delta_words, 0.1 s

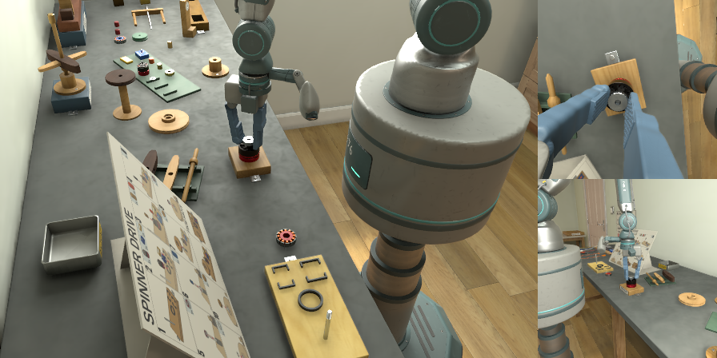R -20 635 903, 0 100 0, 96 0 -27, 27. Base. Camera 704, 1 64 77, 100 -2 0

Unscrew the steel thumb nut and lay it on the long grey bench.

R up 2 away 8 ccw 30 close 27
